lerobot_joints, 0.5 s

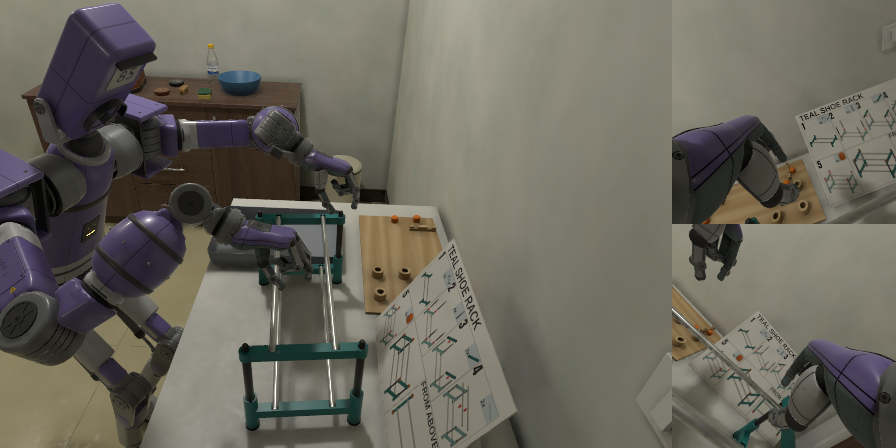R joints 105 35 -55 107 40 -76 30, 635 -85 284, 43 -5 -90, 82 43 37, 21, tips 15 21 124, 15 72 125, 7 43 75, -10 40 66. L joints 115 43 -63 106 42 -89 80, 635 168 298, 35 -15 -93, -87 -41 -26, 21, tips 15 -22 124, 15 -72 125, 6 -43 74, -10 -40 66. Torso joints 364. Base. Camera 914 -657 830, -28 78 -56, 93 36 4
{"right_j1.pos": 105.3, "right_j2.pos": 35.3, "right_j3.pos": -54.5, "right_j4.pos": 106.6, "right_j5.pos": 40.0, "right_j6.pos": -75.9, "right_j7.pos": 29.7, "right_grip.pos": 22, "right_thumb_x.pos": 15.3, "right_thumb_y.pos": 21.4, "right_thumb_z.pos": 124.2, "right_index_x.pos": 15.3, "right_index_y.pos": 72.1, "right_index_z.pos": 125.5, "right_middle_x.pos": 6.6, "right_middle_y.pos": 43.2, "right_middle_z.pos": 74.7, "right_ring_x.pos": -9.7, "right_ring_y.pos": 40.2, "right_ring_z.pos": 66.1, "left_j1.pos": 114.7, "left_j2.pos": 43.5, "left_j3.pos": -62.7, "left_j4.pos": 106.2, "left_j5.pos": 41.7, "left_j6.pos": -89.1, "left_j7.pos": 79.9, "left_grip.pos": 22, "left_thumb_x.pos": 15.4, "left_thumb_y.pos": -21.9, "left_thumb_z.pos": 124.0, "left_index_x.pos": 15.5, "left_index_y.pos": -72.0, "left_index_z.pos": 125.2, "left_middle_x.pos": 6.1, "left_middle_y.pos": -43.2, "left_middle_z.pos": 74.1, "left_ring_x.pos": -10.0, "left_ring_y.pos": -40.5, "left_ring_z.pos": 66.3, "t1.pos": 364.0, "forward.pos": 0.0, "left.pos": 0.0, "turn_left.pos": 0.0}

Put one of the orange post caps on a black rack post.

{"right_j1.pos": 105.3, "right_j2.pos": 35.6, "right_j3.pos": -54.4, "right_j4.pos": 107.3, "right_j5.pos": 40.1, "right_j6.pos": -76.3, "right_j7.pos": 30.0, "right_grip.pos": 22, "right_thumb_x.pos": 15.3, "right_thumb_y.pos": 20.7, "right_thumb_z.pos": 124.3, "right_index_x.pos": 15.3, "right_index_y.pos": 71.9, "right_index_z.pos": 125.5, "right_middle_x.pos": 6.6, "right_middle_y.pos": 43.2, "right_middle_z.pos": 74.8, "right_ring_x.pos": -9.7, "right_ring_y.pos": 39.5, "right_ring_z.pos": 66.1, "left_j1.pos": 114.8, "left_j2.pos": 43.7, "left_j3.pos": -62.6, "left_j4.pos": 106.9, "left_j5.pos": 41.8, "left_j6.pos": -89.5, "left_j7.pos": 80.2, "left_grip.pos": 22, "left_thumb_x.pos": 15.5, "left_thumb_y.pos": -21.5, "left_thumb_z.pos": 124.0, "left_index_x.pos": 15.3, "left_index_y.pos": -72.3, "left_index_z.pos": 125.3, "left_middle_x.pos": 5.6, "left_middle_y.pos": -43.2, "left_middle_z.pos": 74.1, "left_ring_x.pos": -9.9, "left_ring_y.pos": -40.6, "left_ring_z.pos": 66.6, "t1.pos": 364.0, "forward.pos": 130.1, "left.pos": 36.5, "turn_left.pos": 2.5}
